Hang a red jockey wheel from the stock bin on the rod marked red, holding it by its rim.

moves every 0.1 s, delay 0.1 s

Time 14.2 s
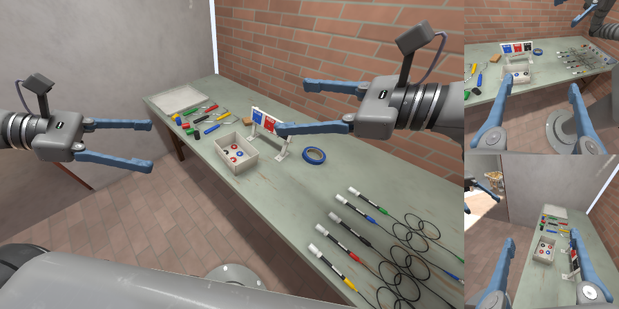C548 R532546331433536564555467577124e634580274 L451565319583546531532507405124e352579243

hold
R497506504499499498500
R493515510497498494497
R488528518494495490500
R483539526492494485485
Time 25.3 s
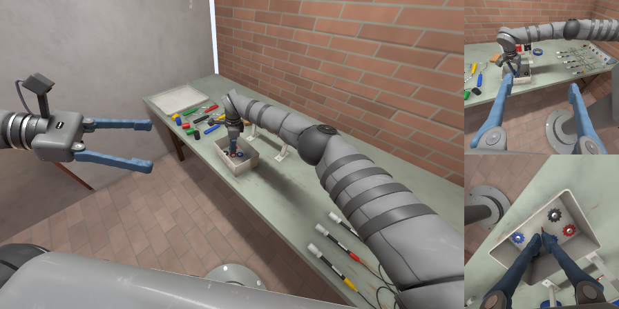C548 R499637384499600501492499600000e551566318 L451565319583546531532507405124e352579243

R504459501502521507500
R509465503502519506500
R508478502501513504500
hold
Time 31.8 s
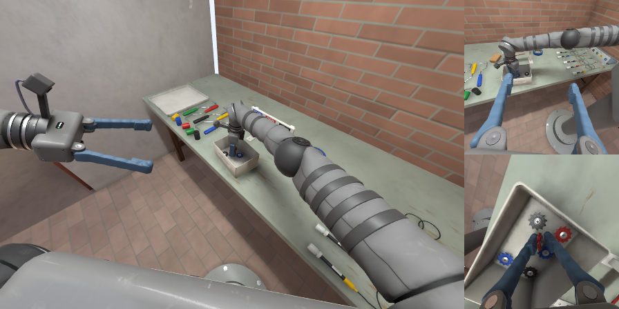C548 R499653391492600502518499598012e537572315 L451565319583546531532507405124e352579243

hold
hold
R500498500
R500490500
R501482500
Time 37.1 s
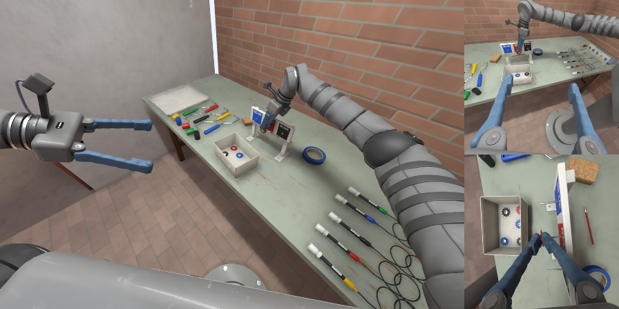C548 R536615399476595520572503570002e591565313 L451565319583546531532507405124e352579243

hold
hold
hold
R500500500
R498500498
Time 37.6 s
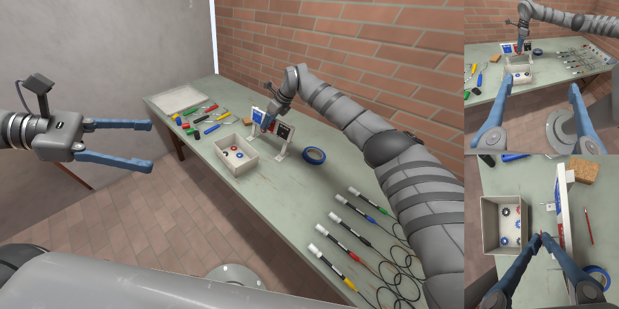C548 R536615399476595520572504570002e591565313 L451565319583546531532507405124e352579243

R497501497
R496501497
hold
R499500499
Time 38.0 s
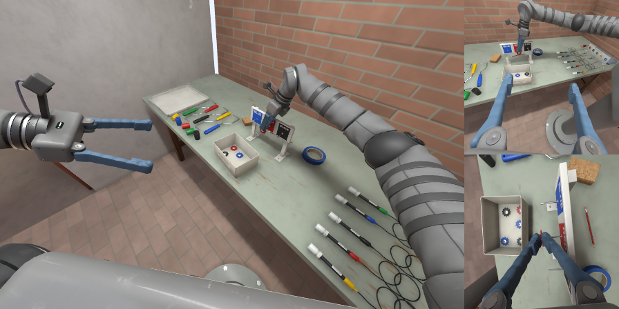C548 R535615398476595521572503570002e592566313 L451565319583546531532507405124e352579243

hold
hold
hold
R500499500
R501498500
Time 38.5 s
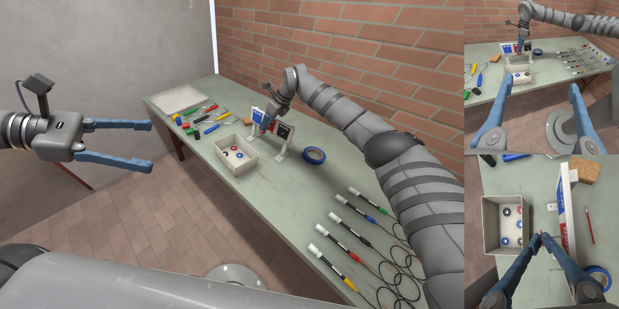C548 R535615398476595521572503570002e592566313 L451565319583546531532507405124e352579243

hold
R502498501
R502499502
R503500503
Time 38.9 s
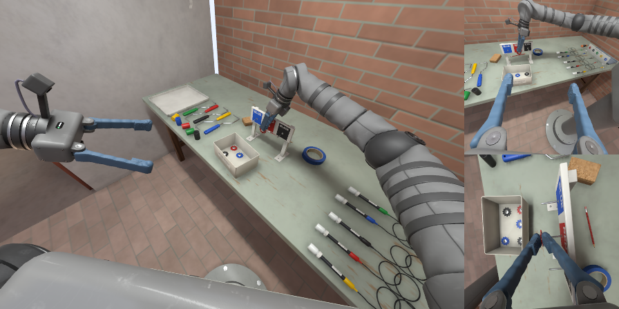C548 R536615398476595521572503570002e592565313 L451565319583546531532507405124e352579243

hold
R502500502
hold
hold
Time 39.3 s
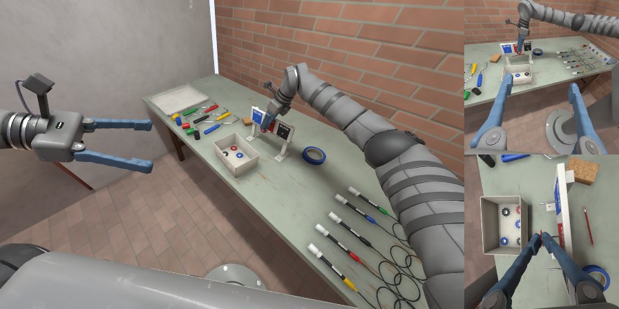C548 R536615399476595521572503570002e592565313 L451565319583546531532507405124e352579243

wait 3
R499499499
R497499498
R496499497
R497500496
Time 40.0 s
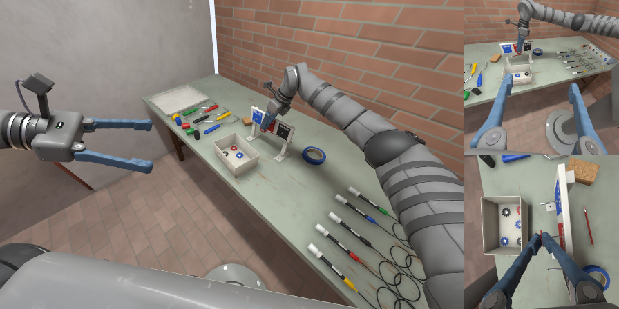C548 R536615399476595521572503570002e592565313 L451565319583546531532507405124e352579243

hold
hold
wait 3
R499501501
hold
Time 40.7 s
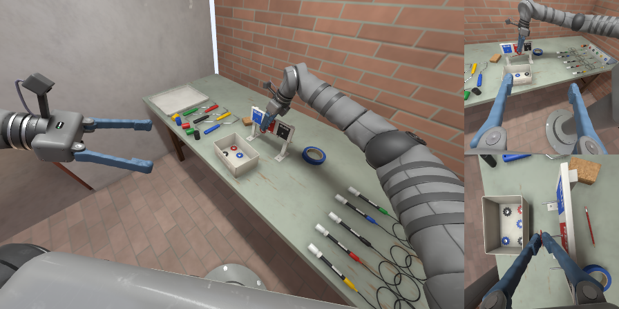C548 R535615398476595521572503570002e592565313 L451565319583546531532507405124e352579243

R501501502
R502501502
R503500503
R502500503
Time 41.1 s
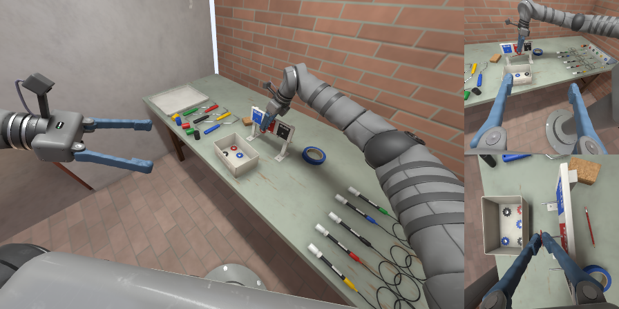C548 R535615398476595521572503570002e592565313 L451565319583546531532507405124e352579243

R502500502
R502500502
hold
hold
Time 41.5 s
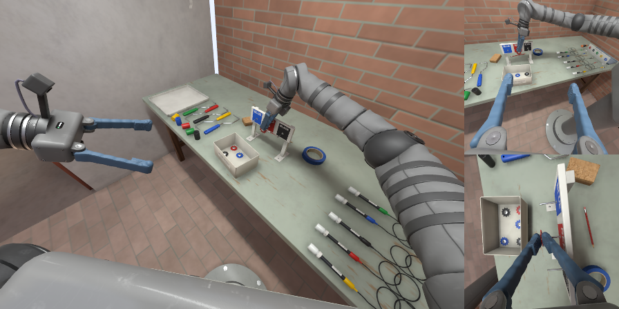C548 R536615399476595521572503570002e591565313 L451565319583546531532507405124e352579243

hold
hold
R500500500
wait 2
R502500501501500499500
R503500503503500497500
R505500505505500494500
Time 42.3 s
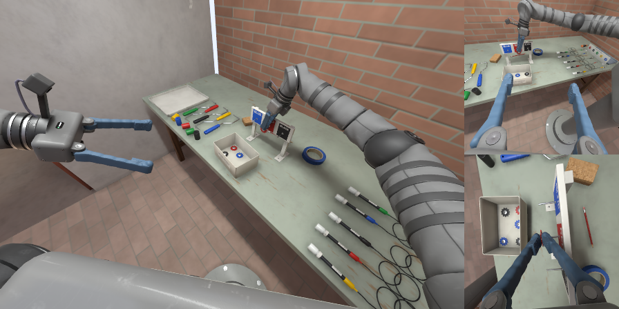C548 R537615400476595521572502570002e591565313 L451565319583546531532507405124e352579243

R506500506507500493500
R507500507507500492500
R507500507507500493500
R506500505505500494500
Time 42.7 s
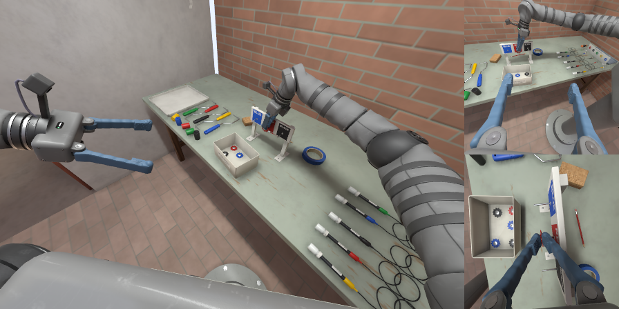C548 R539615401484595528571492570003e593565313 L451565319583546531532507405124e352579243

R505500504504500495510
R503500502504500495507
R501500501505500495500
R499500499504500495500
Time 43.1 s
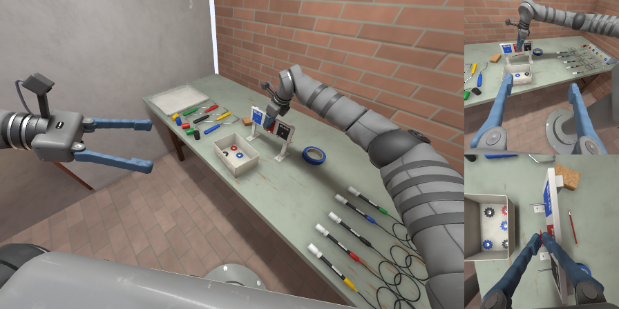C548 R540615402490594533571484569010e593564312 L451565319583546531532507405124e352579243

R501500501504500496500
hold
R499501500501500499500
R500501500
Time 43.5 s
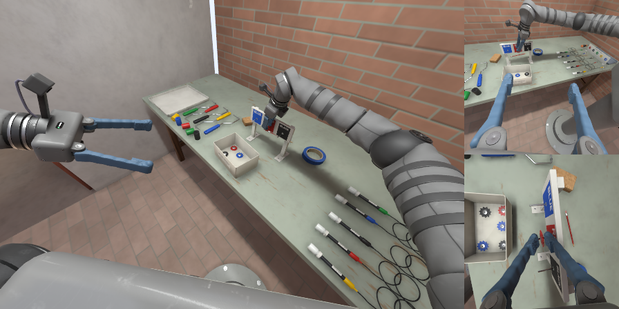C548 R540615403494593537570477568013e594564312 L451565319583546531532507405124e352579243

hold
hold
hold
hold
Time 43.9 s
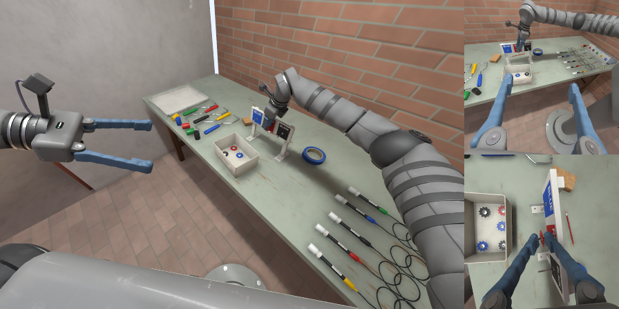C548 R540615403494593537570477568013e594564312 L451565319583546531532507405124e352579243

R500495498
R501488495
R500478490
R498469485500500500540
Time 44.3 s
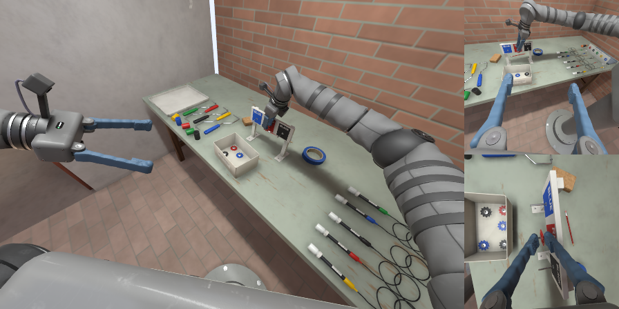C548 R540613402494593537570477568013e594563312 L451565319583546531532507405124e352579243

R489461476500500500540e509481498
R480457468500500500540e506479499
R475461466499500500540
R475469469499500500540
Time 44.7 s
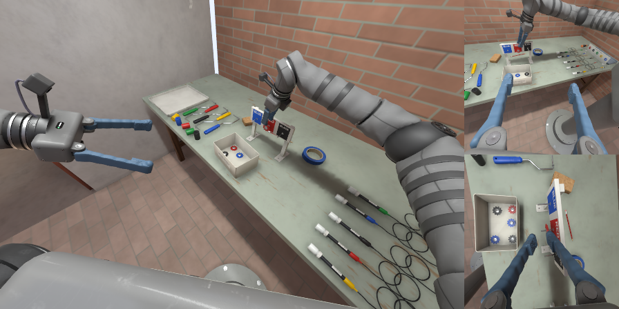C548 R536600394494592538570477568034e598558311 L451565319583546531532507405124e352579243

R479479476499500500540
R484487483499500500540
R491493490499500500540
R496497496500500500533
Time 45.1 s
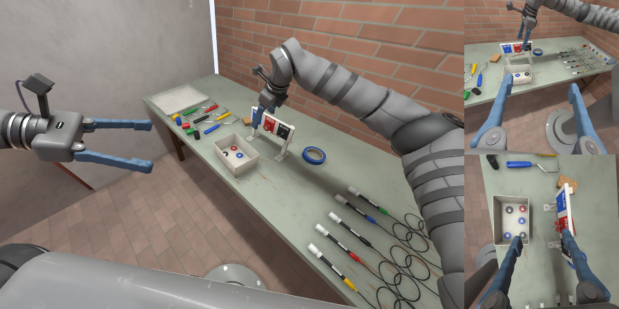C548 R530593386494593537570477568103e598553311 L451565319583546531532507405124e352579243

hold
R500500500500500500500
hold
hold
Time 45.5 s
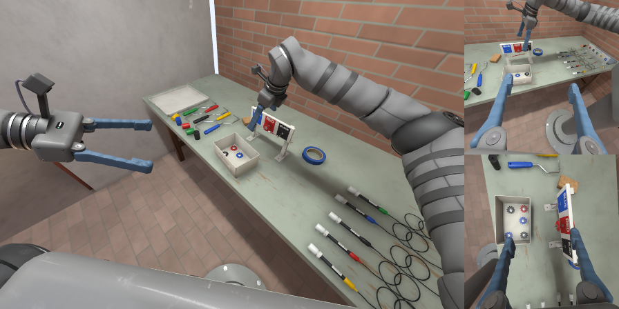C548 R529593385494593537570477568124e597552312 L451565319583546531532507405124e352579243

hold
hold
hold
hold
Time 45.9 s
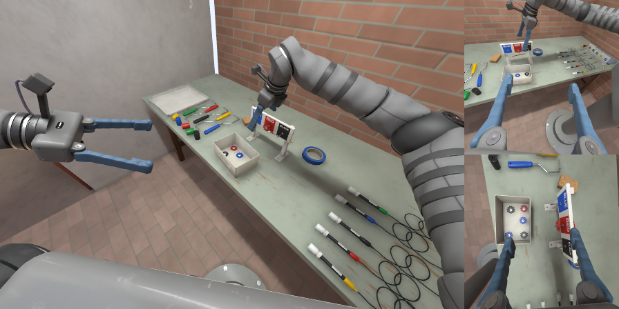C548 R529593385494593537570477568124e597552312 L451565319583546531532507405124e352579243

hold
hold
hold
hold
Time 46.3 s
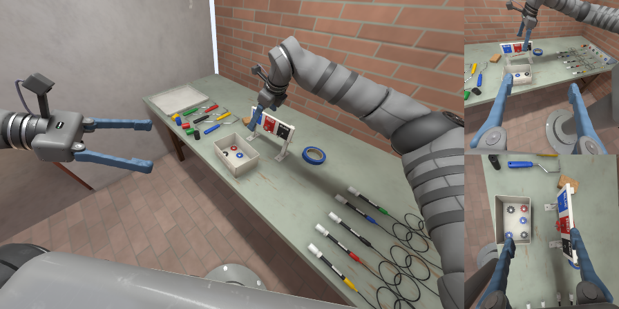C548 R529593385494593537570477568124e597552312 L451565319583546531532507405124e352579243

hold
hold
hold
hold
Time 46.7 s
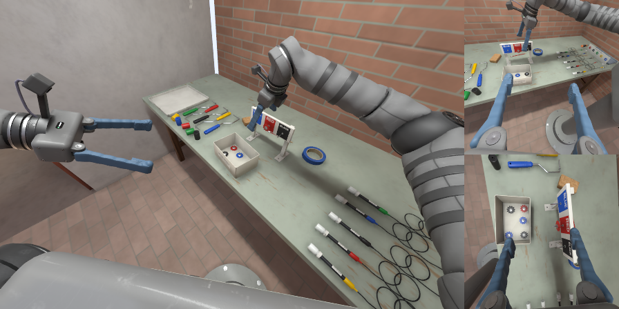C548 R529593385494593537570477568124e597552312 L451565319583546531532507405124e352579243

hold
hold
hold
hold
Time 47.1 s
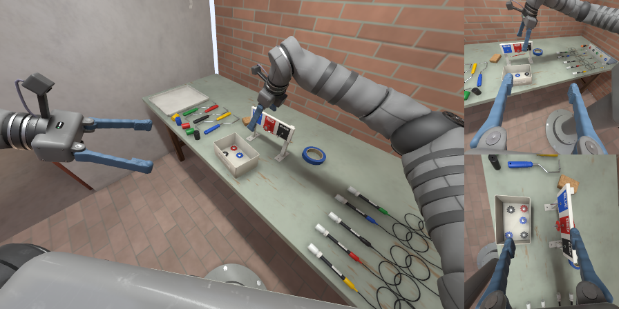C548 R529593385494593537570477568124e597552312 L451565319583546531532507405124e352579243

done
